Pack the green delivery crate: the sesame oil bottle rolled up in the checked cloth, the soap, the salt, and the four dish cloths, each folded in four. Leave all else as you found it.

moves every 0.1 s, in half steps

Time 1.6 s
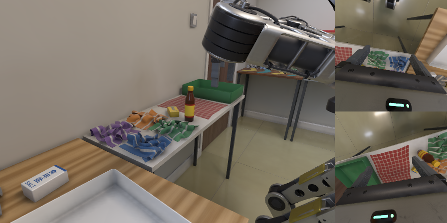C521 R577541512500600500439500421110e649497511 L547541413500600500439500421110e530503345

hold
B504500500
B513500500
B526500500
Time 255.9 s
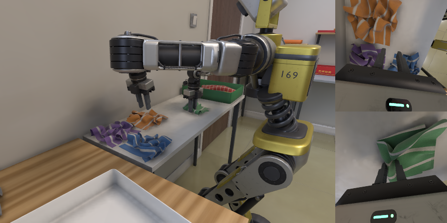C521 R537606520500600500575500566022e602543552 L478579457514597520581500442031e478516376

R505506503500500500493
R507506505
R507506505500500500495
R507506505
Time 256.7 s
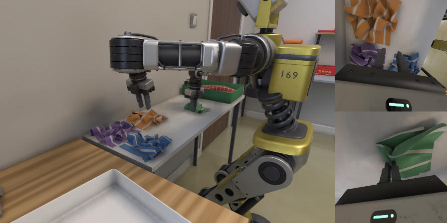C521 R539606521499600500575500566006e604542552 L478579457514597520581500442031e478516376

R507506505
R505506503499500499490
hold
hold
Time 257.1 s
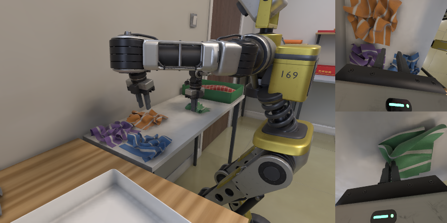C521 R540606521499600500575501566004e605542552 L478579457514597520581500442031e478516376

hold
R501500501
R503498503500502497500
R504490504502502496500
R504480504503502495500
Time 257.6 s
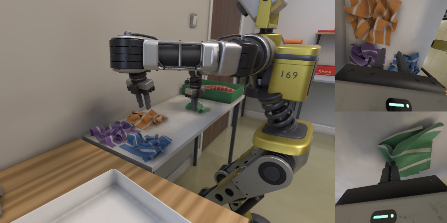C521 R540604522501600501575498566004e604542553 L478579458514597520581500442031e478516376

R504472504504500496500
R504468504506500495500
R505458509507496493500
R505450512506492492500
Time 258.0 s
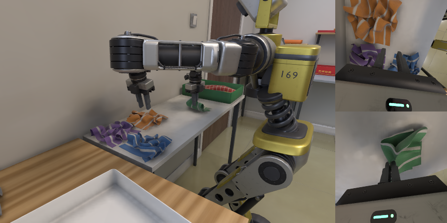C521 R541596524505600505574492567004e603539553 L478579458514597520581500442031e478516376

R505442514508486491500
R505440517509482492500
R506444519509478492500
R507452523506478492500
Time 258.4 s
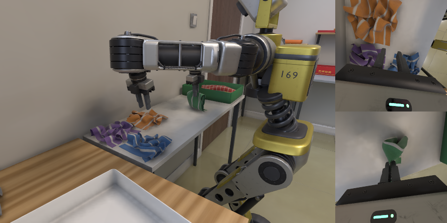C521 R542584527510599512563484576004e601532554 L478579458514597520581500442031e478516376

R506460524506478492500
R504468526506476495500
R503474527507474496500e504468504
R500476530506474498500e508460506
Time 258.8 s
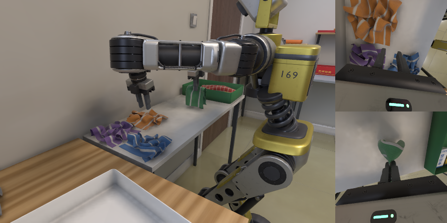C521 R543578533511598519548478585004e601527555 L478579458514597520581500442031e478516376

R500476533506472498500e510466505
R501478537506470498500
R499480538506470498500
R498480540506468498500
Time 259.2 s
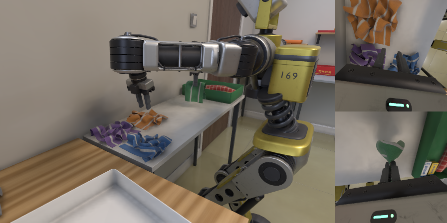C521 R543573541508597525528474592004e604521556 L478579458514597520581500442031e478516376

R498482540506468498500
R499484541506468500500
R498486542506468500500
R498486542506468500500
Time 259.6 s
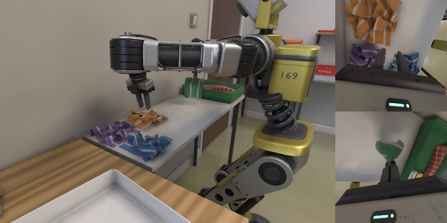C521 R543569550502595530506470595004e609520557 L478579458514597520581500442031e478516376

R498486542503470500500
R500486543503470500500
R500486543503470500500
R502488541503470500500
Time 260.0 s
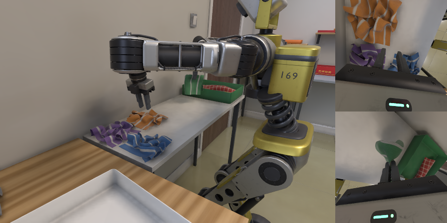C521 R543567559495595531485469594004e615518557 L478579458514597520581500442031e478516376

R500488543501472501500
R502488544501472501500
R503488546504470502500
R503490546504470502500
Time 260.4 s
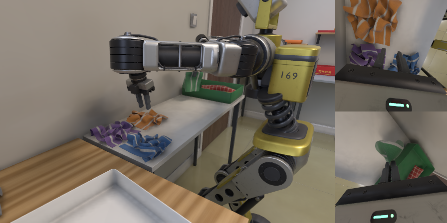C521 R543564568487594531465466588004e621518557 L478579458514597520581500442031e478516376

R504490547503470500500
R506490548503470500500
R506492548504470502500
R506492548503470503500
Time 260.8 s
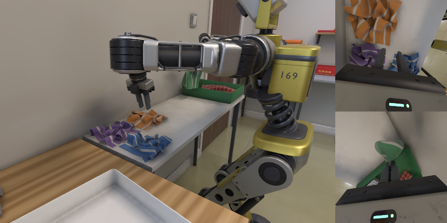C521 R544562579480593529447465577004e626518557 L478579458514597520581500442031e478516376

R506492551503470503500
R506494551504470502500
R505496541504474502500
R504496529501482501500
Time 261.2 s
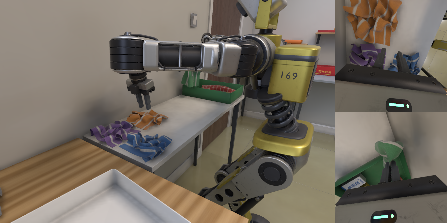C521 R545561588473593526434462565004e629518556 L478579458514597520581500442031e478516376

R502498514
hold
R500500500501498499500
hold
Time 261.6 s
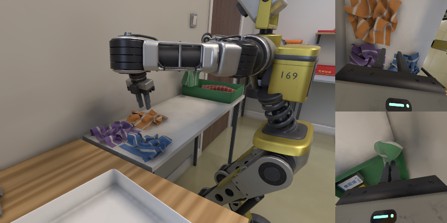C521 R546561590473593526432462563004e630518556 L478579458514597520581500442031e478516376

hold
hold
hold
hold
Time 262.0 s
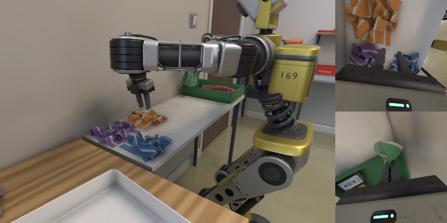C521 R546561590473593526432462563004e630518556 L478579458514597520581500442031e478516376

hold
hold
hold
hold
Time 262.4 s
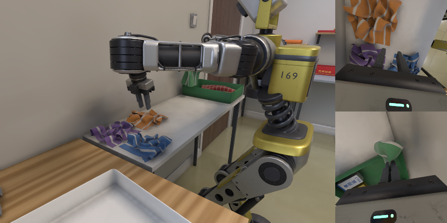C521 R546561590473593526432462563004e630518556 L478579458514597520581500442031e478516376

hold
hold
hold
hold
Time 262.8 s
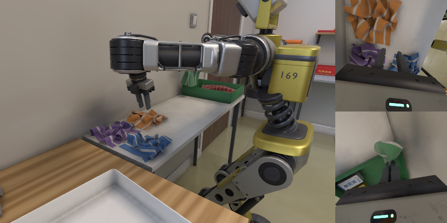C521 R546561590473593526432462563004e630518556 L478579458514597520581500442031e478516376

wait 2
L500500497
L502500485
L505502466500502500500
L507502445
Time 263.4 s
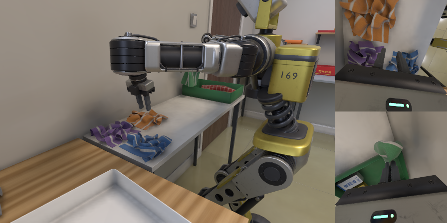C521 R546561590473593526432462563004e630518556 L479579453514597520581500441031e479516372

L513504430
L514504423500502500500
L513504421
L512504423
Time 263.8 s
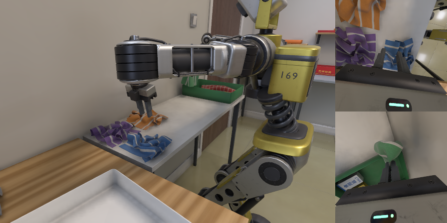C521 R546561590473593526432462563004e630518556 L481580436514597520580501440031e486518357

L512504423499502499500
L512504423
L513504424500502500500
L513504424500502500500
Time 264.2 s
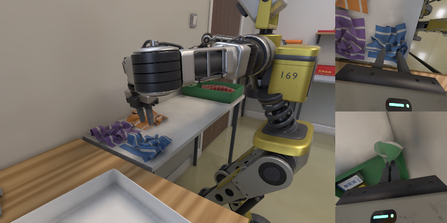C521 R546561590473593526432462563004e630518556 L484581420514597520580501439031e497520343

L511504426
L509502438
L508502455
L504502478
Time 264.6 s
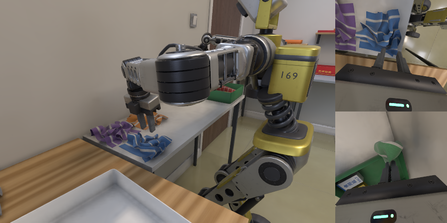C521 R546561589473593526432462563004e630518556 L486581409515597520579500439031e508521333

L500502492
L500500500500502500500
L500500500
hold
hold
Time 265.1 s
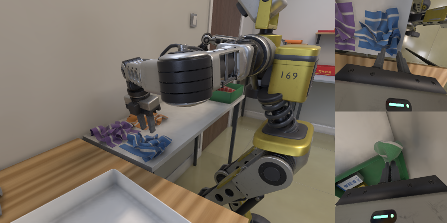C521 R546561590473593526432462563004e630518556 L486581408515597519579500438031e509521332

R507496505
R515490511499498501500
R524486521499496501500
R531486526
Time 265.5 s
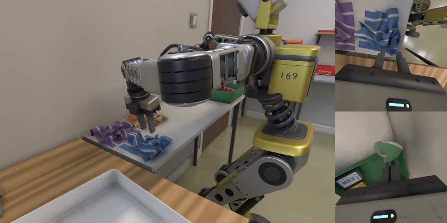C521 R549559593472593525431462562004e632518556 L486581408515597519579500438031e509521332

R535488530500494500500
R535494530500492500500
R536502535500490500500
R538508536500490500500
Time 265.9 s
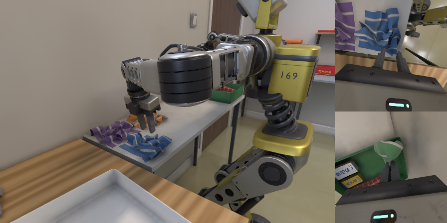C521 R557558600470593523428462558004e637518555 L486581408515597519579500438031e509521332

R536512535500490500500
R531518529500490500500
R516524521
R502530514501496501500
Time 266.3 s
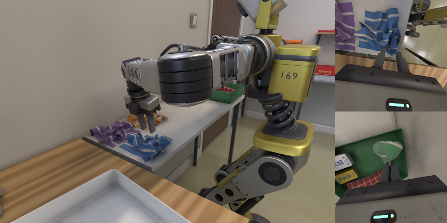C521 R562562605469593521425462554004e639519554 L486581408515597519579500438031e509521332

R489538512503498503500
R484544515504500504500
R478540517504500504500
R475532520505500506500
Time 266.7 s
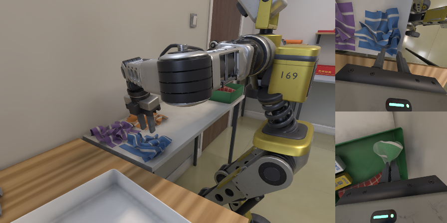C521 R558571608466591523426459553004e637522555 L486581408515597519579500438031e509521332

R469526522507500507500
R466522525507500507500
R469516522507500507500
R476508516505500506500
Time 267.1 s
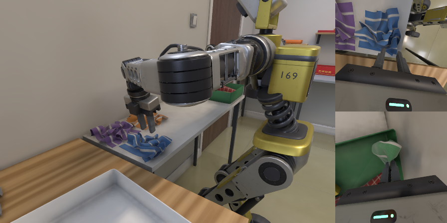C521 R552575613461588527428453551004e632524556 L486581408515597519579500438031e509521332

R488502508
R494500502
hold
hold
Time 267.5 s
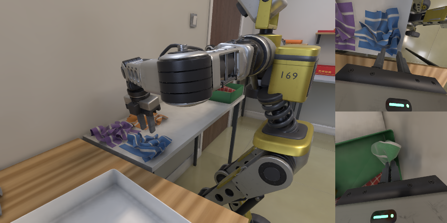C521 R550575614461588528429452551004e631524556 L486581408515597519579500438031e509521332

hold
hold
hold
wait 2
R499500501
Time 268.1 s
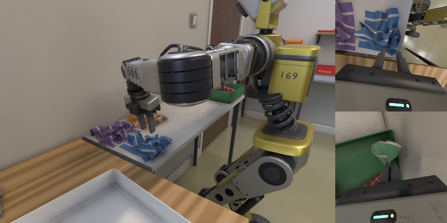C521 R551575614461588528429452551004e631524556 L486581408515597519579500438031e509521332

R496504504503498503500
R491510508
R493518507504500504500e496502501
R494522502502500506500e506498498
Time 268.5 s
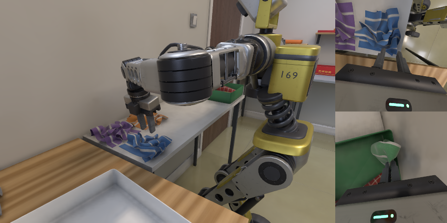C521 R549578615458586529430449549004e630525556 L486581408515597519579500438031e509520332

R507524496502500506500e514504498
R516522491503500503500
R519522486
R519522486
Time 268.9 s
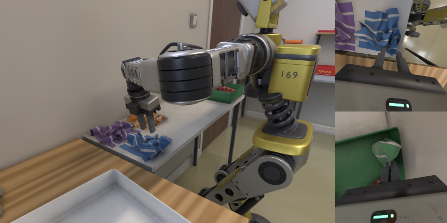C521 R552583613457585530431447549004e634526555 L486581408515597519579500438031e509520332

R519520486
R522520486
R519520486
R519522486
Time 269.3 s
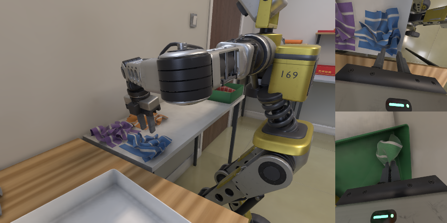C521 R556587610457585530431447549004e639526554 L486581408515597519579500438031e509520332

R519522486
R521522487
R518522487499500499500
R518524487
